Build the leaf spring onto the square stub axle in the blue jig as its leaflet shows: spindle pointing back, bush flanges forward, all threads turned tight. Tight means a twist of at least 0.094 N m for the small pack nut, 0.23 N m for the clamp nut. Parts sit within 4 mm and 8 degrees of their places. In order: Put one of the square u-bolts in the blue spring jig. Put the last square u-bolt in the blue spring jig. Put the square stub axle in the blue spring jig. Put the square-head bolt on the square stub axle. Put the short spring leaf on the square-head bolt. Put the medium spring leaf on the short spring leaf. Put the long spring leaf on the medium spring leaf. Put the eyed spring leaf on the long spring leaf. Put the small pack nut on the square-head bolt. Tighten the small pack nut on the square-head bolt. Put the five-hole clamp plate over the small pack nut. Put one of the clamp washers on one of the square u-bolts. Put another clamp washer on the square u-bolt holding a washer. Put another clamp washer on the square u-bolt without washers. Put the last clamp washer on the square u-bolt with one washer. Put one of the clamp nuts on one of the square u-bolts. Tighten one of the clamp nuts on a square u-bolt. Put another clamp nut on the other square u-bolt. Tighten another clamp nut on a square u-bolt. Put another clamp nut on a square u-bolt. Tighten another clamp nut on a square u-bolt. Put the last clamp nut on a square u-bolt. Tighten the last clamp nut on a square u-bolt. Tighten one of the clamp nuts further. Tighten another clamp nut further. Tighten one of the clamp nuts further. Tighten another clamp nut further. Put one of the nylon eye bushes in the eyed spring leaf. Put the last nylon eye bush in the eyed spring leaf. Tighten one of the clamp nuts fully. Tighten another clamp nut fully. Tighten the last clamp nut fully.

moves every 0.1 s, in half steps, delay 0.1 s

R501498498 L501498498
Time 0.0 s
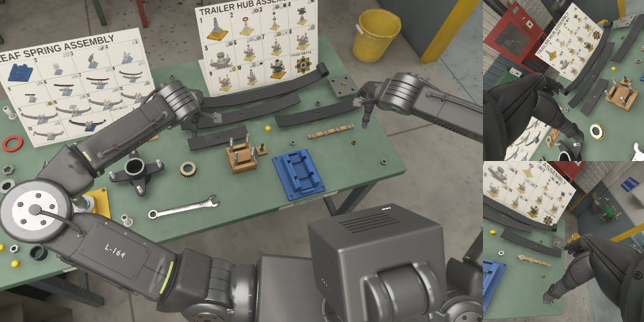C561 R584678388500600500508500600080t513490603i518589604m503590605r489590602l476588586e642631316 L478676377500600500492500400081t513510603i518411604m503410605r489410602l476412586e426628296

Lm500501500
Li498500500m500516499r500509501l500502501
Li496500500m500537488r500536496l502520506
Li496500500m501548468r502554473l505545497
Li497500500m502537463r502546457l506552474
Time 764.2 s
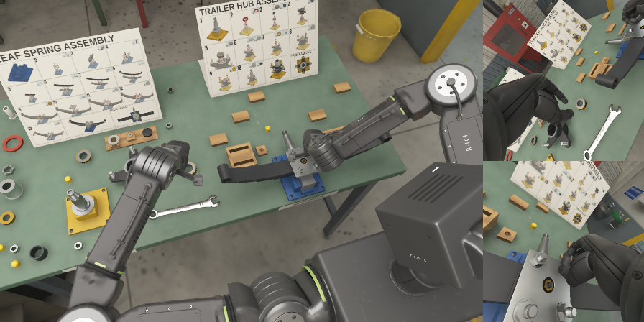C561 R556723383501600508504492600000t517540583i516549591m506537559r492534553l482533547e619641371 L470690349500600501487501401006t512474604i513448605m505464563r492466556l482467550e447654254

R522512496499498502500t495475508m500500503r500500502e496494499
R513514498498498499500t492476507i499501500l500500501
Rt490476506
Rt487475505i500497500
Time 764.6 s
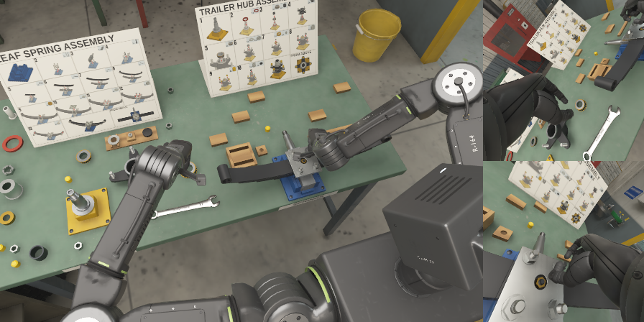C561 R558722383500600508504492600006t523529586i514560591m506537563r492534555l482532549e620639370 L471689349500600501487501401006t512474604i513448605m505464563r492466556l482467550e447654255

Rt486478503i500498500l500501501
Rt494498500m500500499
Rt495501499
Rt496503499
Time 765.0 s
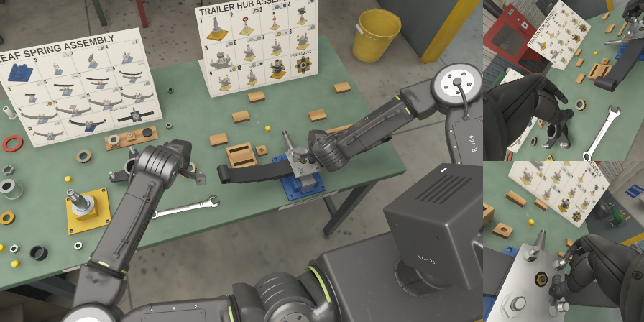C561 R559724383501600507504493600022t515513591i514558591m506537563r492534555l482533550e619640370 L471689349500600500487500401006t512474604i513448605m505464563r492466556l482467550e447654255

R507504498502498501500t497504498
Rt497504498
Rt497502499
hold
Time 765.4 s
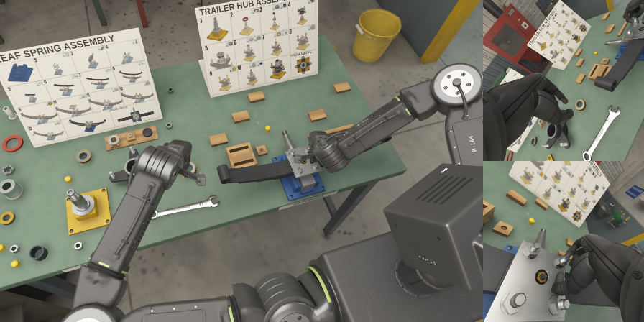C561 R559725382501600507503493600016t513518589i514558591m506537562r492534555l482533550e619640370 L472689349500600501487501401006t512474604i513448605m505464563r492466556l482467550e447654255

hold
hold
Rt501500501
Rt502502501
Rt503502501
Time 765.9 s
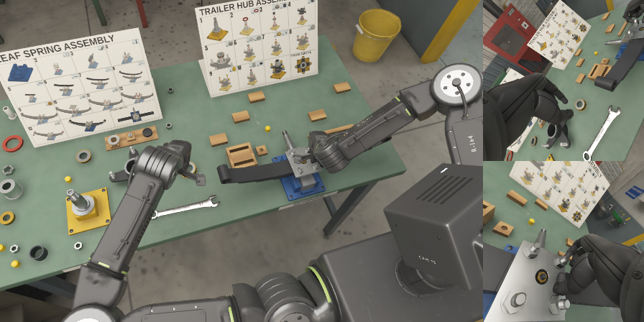C561 R559725382501600508503492600015t512519589i514558591m506537562r492534555l482533550e619640370 L471689349500600501487501401006t512474604i513448605m505464563r492466556l482467550e447654255

Rt503502501
Rt502501501
hold
R501500498500498500500t501500501
R500500500500484500500t501500501e503486497
R500500500500468500500
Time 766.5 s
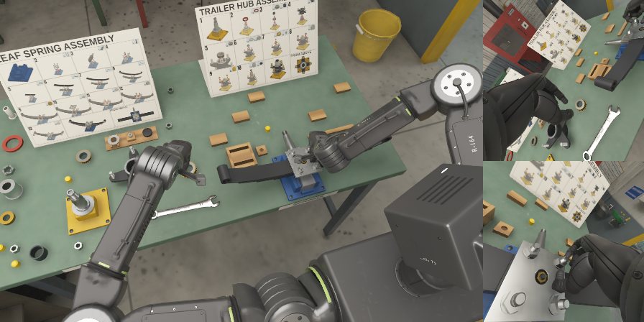C561 R559724382501600508503492600013t514521590i514558591m506537562r492534555l482533550e619640370 L471689349500600501487501401006t512474604i513448605m505464563r492466556l482467550e447654255

R500500500500458500500t501500501
R501500498500454500500t501500501
R503500499499454502500e550506501
R501500498499452502500t499499501e561526505
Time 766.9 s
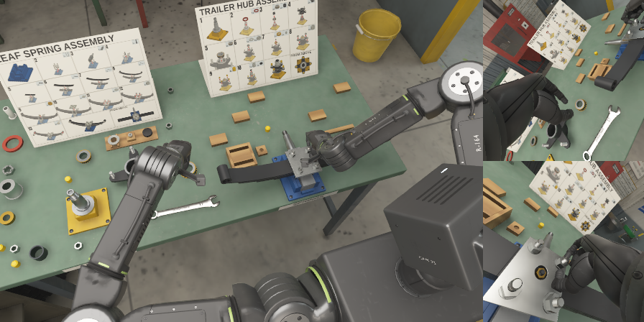C561 R558724382499600507481493598012t515522590i514558591m506537562r492534555l482533550e623637370 L471689349500600501487501401006t512474604i513448605m505464563r492466556l482467550e447654255

R501500498499452502500e570542505
R500500500501452503500t498498501e568540503
R502500501501454503500e563538499
R500498500499454502500
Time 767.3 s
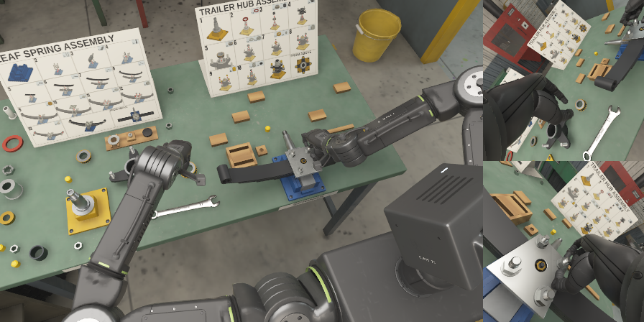C561 R558724382497600507454493588013t515522591i514558591m506537562r492534555l482533550e634642370 L471689349500600501487501401006t512474604i513448605m505464563r492466556l482467550e447654255

R500498500500454500500t499498501
R497498501499452502500e540510494
R498498499499452502500m499500501e533512494
R498500499499454502500t499499500
